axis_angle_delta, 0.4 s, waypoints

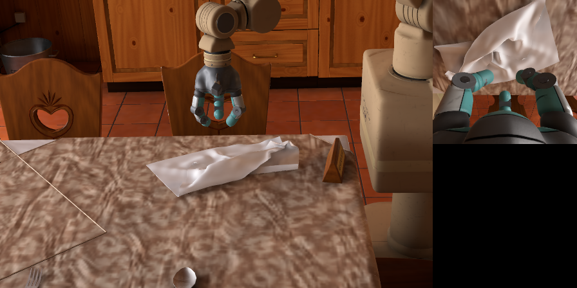R 553 390 893, 3 12 -99, 89 -46 -3, 42, tips 0 -32 120, 27 16 119, -27 16 120. Camera 424 1849 1603, 8 -88 -47, -100 -7 -5

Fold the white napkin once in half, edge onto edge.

position: 1.6 0.9 -0.7; rotation: -0.06 -0.08 0.99 47.2; gripper: 4.2; thumb: 0.0 0.0 0.0; index: -0.1 0.0 0.0; middle: 0.0 0.0 0.0
